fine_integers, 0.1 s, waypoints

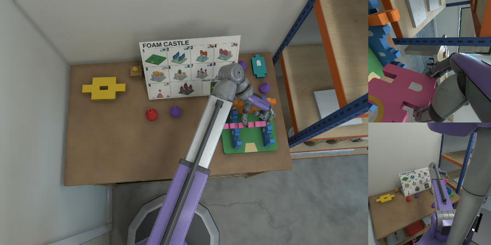R 342 -563 1068, -63 27 -72, -39 -92 -1, 61, tips 15 7 123, 24 83 123, 6 83 123, -8 29 64, -17 31 56. Base. Camera 216 -198 2004, 25 -12 -96, -44 -90 0
34225,-56314,106839,-27263,5468,10909,6122,1488,680,12268,2427,8271,12316,607,8333,12288,-757,2874,6380,-1706,3096,5624,0,0,0

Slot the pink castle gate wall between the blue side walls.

32744,-58834,107221,-26839,5333,11740,4695,1581,2070,12149,2275,7235,12268,659,7737,12258,-776,2898,6279,-1627,3005,5786,57,13,0
